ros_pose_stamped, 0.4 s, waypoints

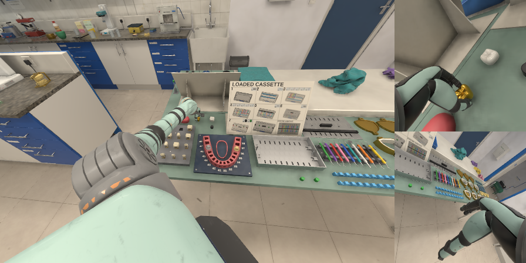R 439 -224 1041, 0 0 -100, 100 0 0, 81, tips 13 -10 103, 18 89 104, 3 90 105. L 485 627 801, 0 0 -100, -81 -59 0, 13, tips 13 -22 104, 13 -58 105, 5 -36 58. Base. Head 52 45. Camera 79 66 1430, 39 55 -74, 78 -62 -5
right_pose: {position: {x: 0.4389, y: -0.2241, z: 1.0406}, orientation: {x: -0.707, y: -0.707, z: 0.001, w: 0.000}}
right_gripper: {position: 0.0806}
right_thumb: {thumb_x: 0.0126, thumb_y: -0.0103, thumb_z: 0.1033}
right_index: {index_x: 0.0178, index_y: 0.0890, index_z: 0.1043}
right_middle: {middle_x: 0.0034, middle_y: 0.0896, middle_z: 0.1053}
left_pose: {position: {x: 0.4847, y: 0.6270, z: 0.8010}, orientation: {x: -0.890, y: 0.455, z: 0.000, w: 0.000}}
left_gripper: {position: 0.0125}
left_thumb: {thumb_x: 0.0131, thumb_y: -0.0219, thumb_z: 0.1042}
left_index: {index_x: 0.0135, index_y: -0.0577, index_z: 0.1051}
left_middle: {middle_x: 0.0054, middle_y: -0.0362, middle_z: 0.0578}
base: {forward: 0.0000, left: 0.0000, turn_left: 0.000}
head: {pan: 0.899, tilt: 0.784}

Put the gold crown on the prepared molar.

right_pose: {position: {x: 0.4390, y: -0.2243, z: 1.0406}, orientation: {x: -0.707, y: -0.707, z: 0.001, w: 0.000}}
left_pose: {position: {x: 0.4833, y: 0.6250, z: 0.8467}, orientation: {x: -0.866, y: 0.500, z: 0.000, w: 0.000}}
left_gripper: {position: 0.0000}
left_thumb: {thumb_x: 0.0141, thumb_y: -0.0344, thumb_z: 0.1013}
left_index: {index_x: 0.0151, index_y: -0.0448, index_z: 0.1019}
left_middle: {middle_x: 0.0054, middle_y: -0.0362, middle_z: 0.0548}
base: {forward: 0.0000, left: 0.0002, turn_left: 0.000}
head: {pan: 0.898, tilt: 0.784}
